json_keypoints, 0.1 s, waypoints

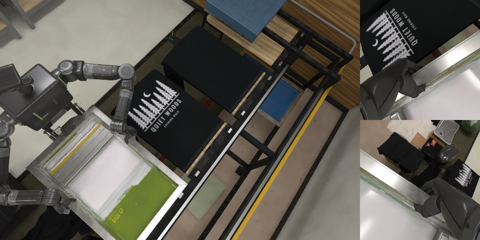R 493 -303 103, 12 49 -87, 7 -87 -48, 21, tips 16 34 123, 20 74 125, 4 66 124, -12 68 121, -28 88 110. L 492 159 105, 12 -48 -87, -7 -88 47, 21, tips 16 -33 123, 20 -73 125, 4 -65 124, -12 -67 121, -28 -88 110. Base. Camera 859 -3 1568, -14 31 -94, 78 62 9
{"right": {"points": [479.1, -361.2, 207.3, 491.6, -285.0, 113.2, 494.6, -320.7, 93.5], "thumb": [16.4, 34.0, 122.7], "index": [20.4, 74.1, 124.7], "middle": [3.6, 65.7, 123.7], "ring": [-12.0, 67.7, 120.8], "little": [-27.7, 87.5, 109.8]}, "left": {"points": [477.9, 216.2, 209.2, 490.8, 140.9, 114.4, 493.5, 177.0, 95.0], "thumb": [16.0, -33.1, 122.8], "index": [20.5, -73.4, 124.8], "middle": [3.8, -64.9, 123.6], "ring": [-12.3, -66.8, 121.1], "little": [-27.6, -88.2, 109.6]}, "base": [0.0, 0.0, 0.000]}

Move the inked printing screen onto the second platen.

{"right": {"points": [478.4, -364.2, 215.0, 492.6, -295.8, 116.5, 494.3, -319.1, 104.1], "thumb": [18.4, 62.0, 109.7], "index": [20.4, 56.0, 120.8], "middle": [3.8, 63.0, 122.9], "ring": [-11.9, 66.2, 120.5], "little": [-27.7, 88.5, 109.8]}, "left": {"points": [477.4, 220.9, 215.3, 491.4, 152.8, 116.6, 492.9, 175.8, 104.4], "thumb": [18.2, -59.1, 111.1], "index": [20.5, -57.3, 120.9], "middle": [4.0, -62.0, 122.7], "ring": [-12.2, -65.1, 120.7], "little": [-27.3, -87.7, 110.0]}, "base": [-1.7, 8.5, 0.000]}
